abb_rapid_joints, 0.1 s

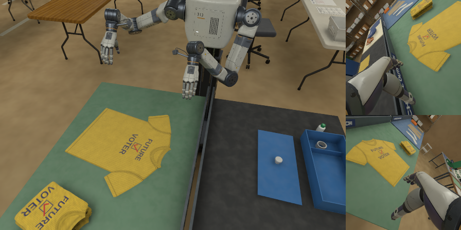R joints -17 59 44 121 71 -88 3, 404 -471 1084, 0 0 -100, 99 11 0, 96, tips 15 -12 123, 21 106 124, 4 106 125, -13 107 122, -28 104 102. L joints 23 -7 -44 119 -19 -115 39, 451 -18 996, 0 0 -100, -99 -10 0, 96, tips 15 12 123, 21 -106 124, 4 -106 125, -13 -107 122, -28 -104 102. Torso joints 765. Camera 1374 224 1769, -66 -23 -71, -33 95 0
T_ROB_R: MoveAbsJ [-17.2,58.6,44.2,121.5,71.2,-87.6,2.7], vmax, fine, tool0;
T_ROB_R: g_MoveTo 96.0;
T_ROB_R: Set_thumb [14.9,-12.0,123.1];
T_ROB_R: Set_index [21.1,105.6,124.2];
T_ROB_R: Set_middle [3.9,106.3,125.3];
T_ROB_R: Set_ring [-12.6,106.7,121.6];
T_ROB_R: Set_little [-28.1,104.4,102.2];
T_ROB_L: MoveAbsJ [23.2,-7.2,-43.5,118.6,-18.6,-114.6,39.5], vmax, fine, tool0;
T_ROB_L: g_MoveTo 96.0;
T_ROB_L: Set_thumb [15.0,12.0,123.1];
T_ROB_L: Set_index [21.1,-105.6,124.2];
T_ROB_L: Set_middle [4.0,-106.2,125.3];
T_ROB_L: Set_ring [-12.6,-106.9,121.5];
T_ROB_L: Set_little [-28.1,-104.4,102.2];
Set_torso [764.5];

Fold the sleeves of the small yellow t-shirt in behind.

T_ROB_R: MoveAbsJ [-17.2,58.5,44.2,121.6,71.1,-87.5,2.7], vmax, fine, tool0;
T_ROB_L: MoveAbsJ [23.0,-7.1,-43.6,118.6,-18.6,-114.5,39.5], vmax, fine, tool0;
Set_torso [739.8];
